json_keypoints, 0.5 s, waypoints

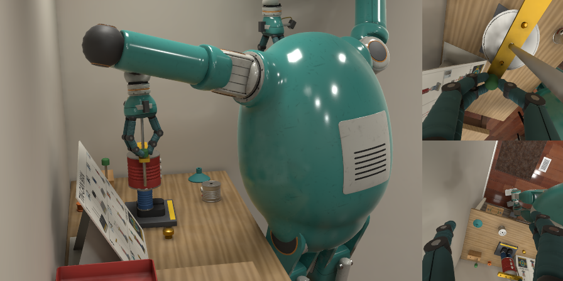R 308 -182 380, 0 -1 -100, -99 17 0, 126, tips 0 -75 146, 12 74 147, -12 74 147. L 250 341 218, -15 4 -99, -14 -99 -2, 12, tips 0 15 145, 12 -15 146, -12 -14 147. Base. Camera -1256 1324 745, 75 -60 -27, -63 -78 -2
{"right": {"points": [308.3, -181.0, 499.7, 380.2, -194.6, 379.8, 236.3, -169.5, 379.7], "thumb": [0.0, -74.9, 145.6], "index": [11.5, 73.6, 146.7], "middle": [-11.5, 73.6, 146.7]}, "left": {"points": [267.3, 335.9, 336.2, 247.5, 324.9, 217.3, 252.2, 357.0, 218.0], "thumb": [0.0, 15.5, 144.9], "index": [11.5, -14.6, 146.0], "middle": [-11.5, -13.5, 146.5]}, "base": [0.0, 0.0, 0.000]}

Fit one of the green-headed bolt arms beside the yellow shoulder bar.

{"left": {"points": [267.1, 335.9, 335.2, 247.1, 322.2, 216.2, 252.6, 359.7, 217.0], "thumb": [0.0, 19.3, 145.1], "index": [11.5, -18.2, 146.2], "middle": [-11.5, -17.2, 146.7]}}
